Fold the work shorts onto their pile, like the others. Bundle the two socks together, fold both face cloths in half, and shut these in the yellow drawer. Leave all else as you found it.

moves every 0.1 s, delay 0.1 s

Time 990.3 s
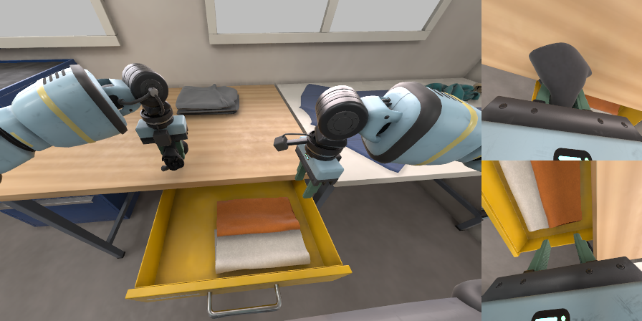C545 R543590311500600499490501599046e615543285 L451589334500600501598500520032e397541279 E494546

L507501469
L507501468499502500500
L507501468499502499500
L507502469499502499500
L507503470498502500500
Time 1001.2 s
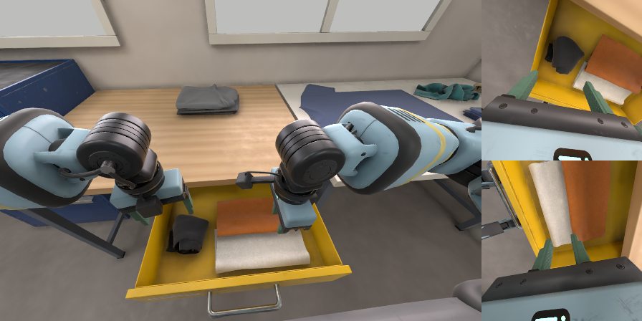C545 R521594286500600500490500600035e597544296 L458593292500600501596500527089e385544270 E494546

R479508467
R481508467500500500496
R482510467501500500500
R483512467501500500497
R484515468502500501500
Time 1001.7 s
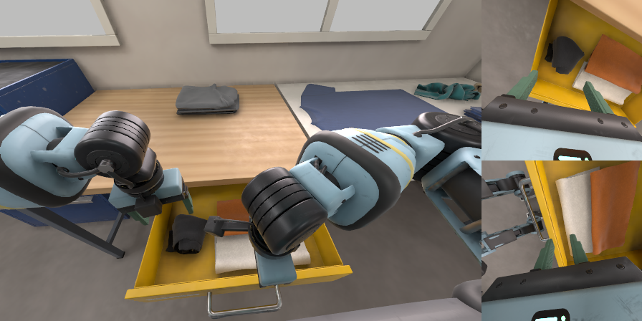C545 R511598269500600501490499600028e583546300 L458592292500600501596499527089e385544270 E494546

R486518468503500501500
R488520470
R489520473502500500500
R492517479502500500500
R495512485502500500497
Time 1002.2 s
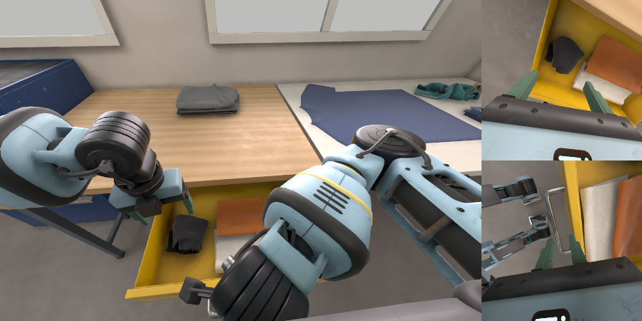C545 R504608253500600506491494599028e561554301 L458592292500600501596499527089e385544270 E494546

R498506492
hold
hold
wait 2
R500501500
R500504501501499501500
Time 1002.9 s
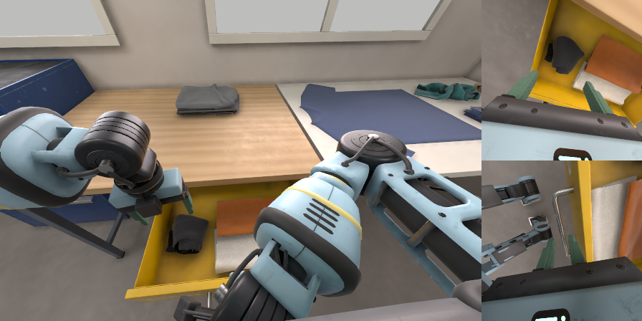C545 R504610251500600507491493599025e558556301 L458592292500600501596499527089e385544270 E494546

R500506501
R500506500501500500500
R500505501
R500505501502500500500
R500506501
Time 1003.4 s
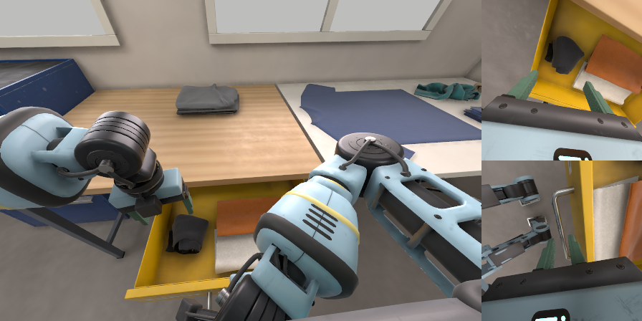C545 R503613251499600509490491599025e558557301 L458592292500600501596499527089e385544270 E494546

R500506500502500500500
R500506501
R500505501501500500500
R500505500501500500500
R500506500502500501500
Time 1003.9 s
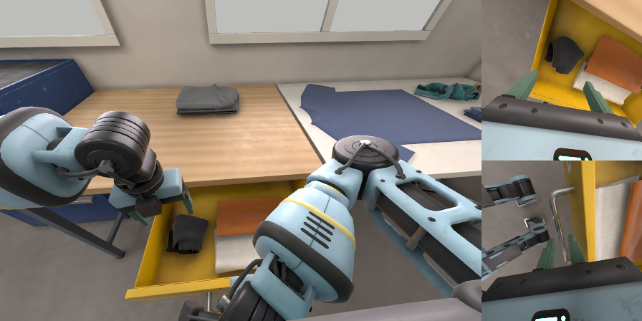C545 R504615252499599512490488599025e558558300 L458592292500600501596499527089e385544270 E494546

R500506501
R500505501501500500500
R500505500501500500500
R500506500502500500500
R500506501
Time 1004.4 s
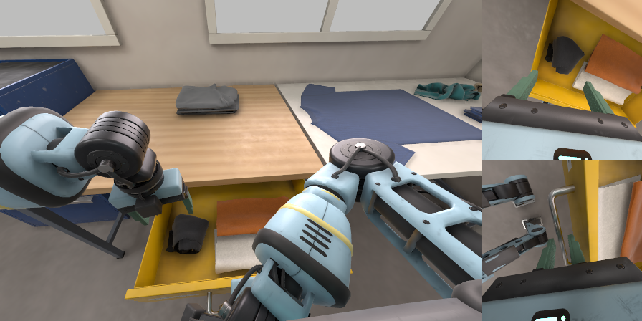C545 R503619252498599514490486598025e557560300 L458592292500600501596499527089e385544270 E494546

R500506501501500500500
R500505501501500500500
R499505501502500500500
R500506500
R500506500501500501500e499499499
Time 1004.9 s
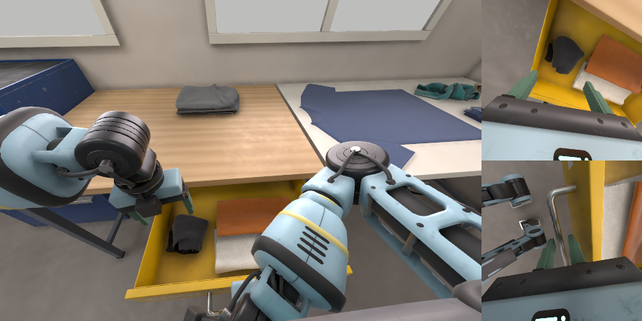C545 R503622252499598517490483598025e556562300 L458592292500600501596499527089e385544270 E494546

R500505501501500501500e499499499
R500505501502499500500
R500506500
R500506500501500500500
R500505501 L500500500
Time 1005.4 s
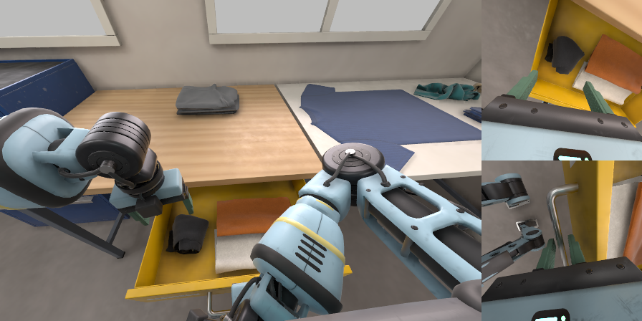C545 R503625253498598519490480598025e555562299 L458592292500600501596499527089e385544270 E494546

R500502501501500500500
hold
hold
R500500500500500500497
R500500500500500500497
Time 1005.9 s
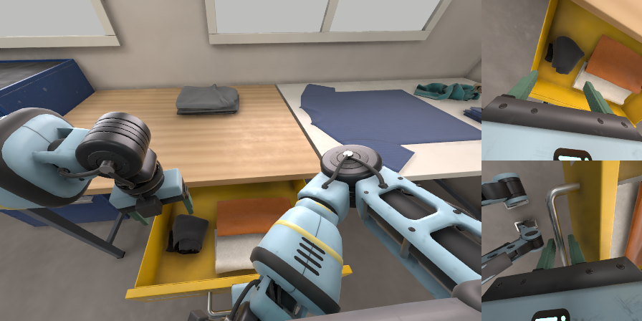C545 R503626253498598521490479597025e555563299 L458592292500600501596499527089e385544270 E494546

R500500500500500500497
hold
R500500500500500500497
hold
R500500500500500500497
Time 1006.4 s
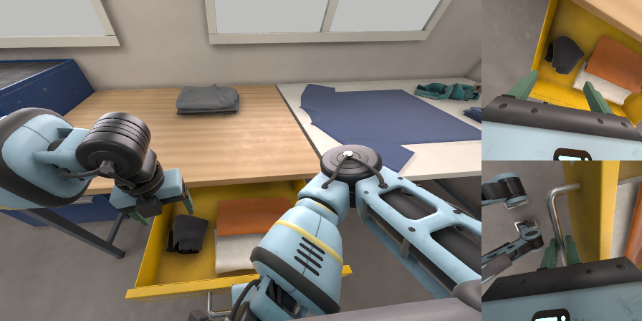C545 R503626253498598521490479597016e555563299 L458592292500600501596499527089e385544270 E494546

hold
R500500500500500500497
hold
R500500500500500500497
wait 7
R500500501
R499500503501499500500
R499500506502499500500
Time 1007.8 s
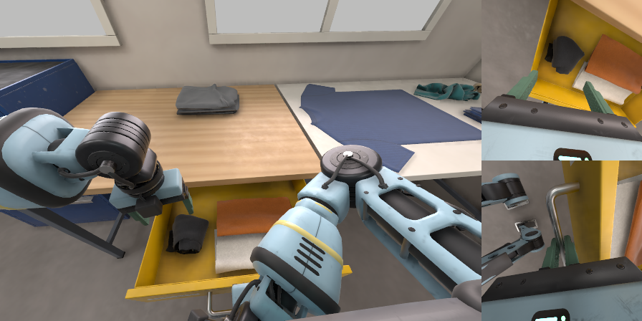C545 R503626253498598520491479597012e555563299 L458592292500600501596499527089e385544270 E494546

R499500508503499500500
R499500509503499501500
R499500508503499501500
R499500508
R499500508502499500500
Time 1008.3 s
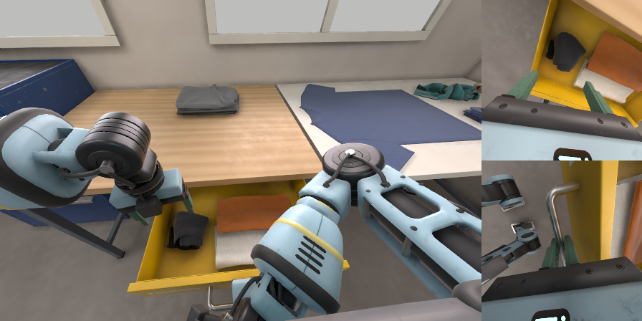C545 R503626256497597524491475596012e555562300 L458592292500600501596499527089e385544270 E494546

R499500508503499500500
R499500508503499500500
R498500508503499500500
R498500508503499501500
R498500508503499501500
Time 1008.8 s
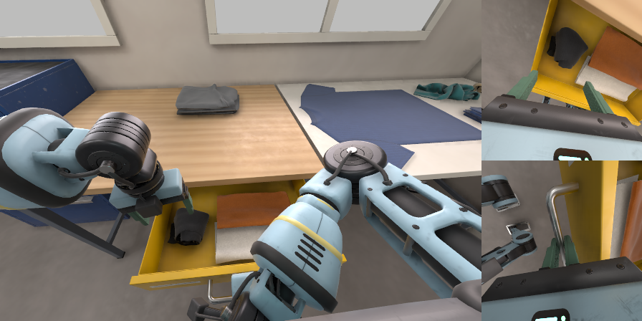C545 R503626260498596528491472596012e556561300 L458592292500600501596499527089e385544270 E494546

R498500508503499500500
R498500508503499500500
R498500508503498501500
R498500508
R498500508503499501500
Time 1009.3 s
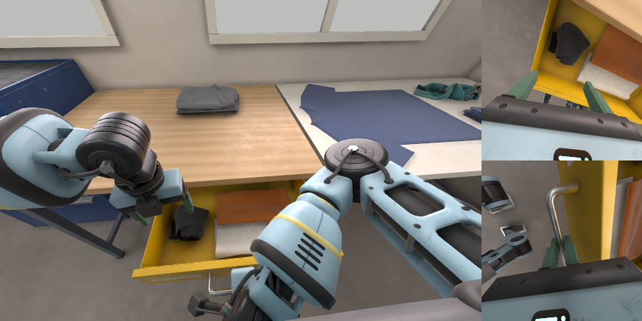C545 R502626263497595532491468594012e556560300 L458592292500600501596499527089e385544270 E494546

R498500508
R498500508503499500500
R498500508503499500500
R498500508503499500500
R498500509503499501500
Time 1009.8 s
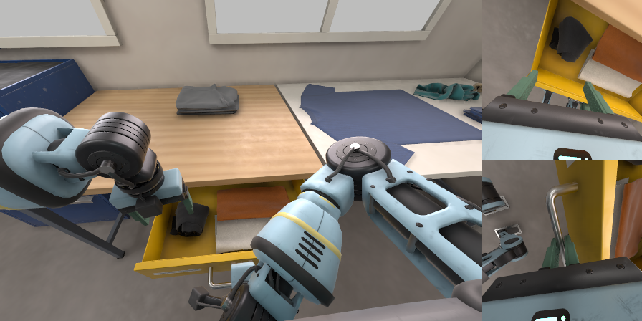C545 R502626266497593535491464593012e556559300 L458592292500600501596499527089e385544270 E494546

R498500508
R498500508503498500500
R498500508503498500500
R498500508503499501500
R498500508503499501500
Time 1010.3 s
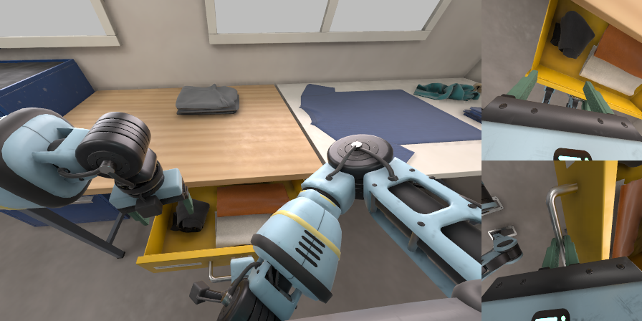C545 R502626270496592539491460591012e557558301 L458592292500600501596499527089e385544270 E494546

R498500508e499494500
R498500508503499500500
R498500508
R498500508503499500500
R497500508
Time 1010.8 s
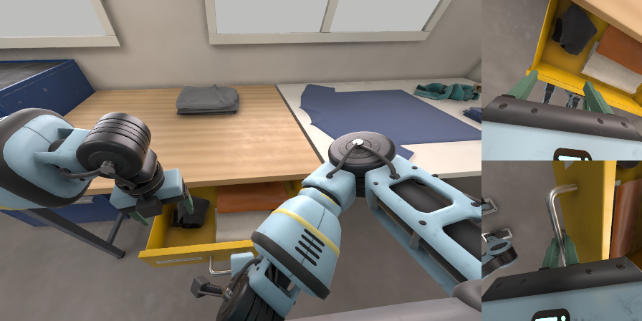C545 R501626273496590543492457590012e557557301 L458593292500600501596499527089e385544270 E494546

R497500508503499501500
R497500508503499501500
R497500508503498500500
R497500508
R497500508502499501500
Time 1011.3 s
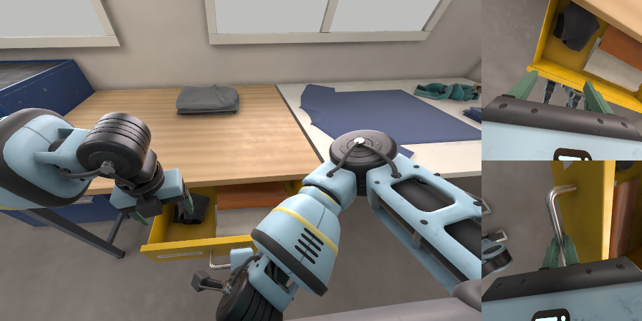C545 R501626277496588547491453588012e557556301 L458593292500600501596499527089e385544270 E494546

R497500508503499501500
R497500508
R497500507503499500500
R497500508503499500500
R497500507503498500500
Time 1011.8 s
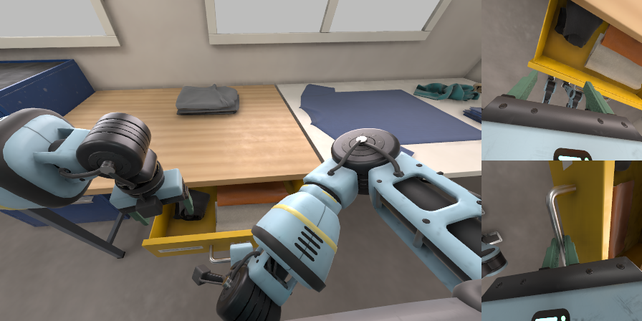C545 R501626280496586550492449586012e558555301 L458593292500600501596499527089e385544270 E494546

R497500508503498501500
R497500507
R497500508502499500500
R497500508503499500500
R497499508503499501500
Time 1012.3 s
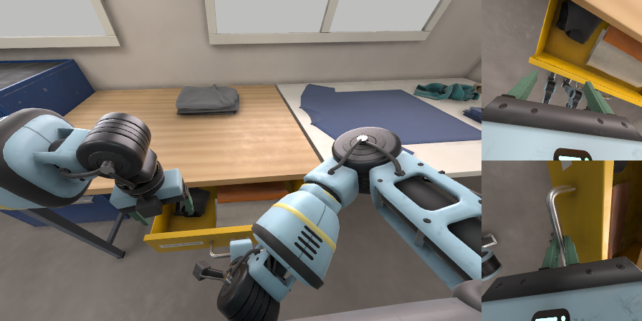C545 R500626283495584553492446584012e558555301 L458593292500600501596499527089e385544270 E494546

R497499508503498501500
R497499508503498500500
R497500508503499500500
R497500508
R497500508502499500500e497495500
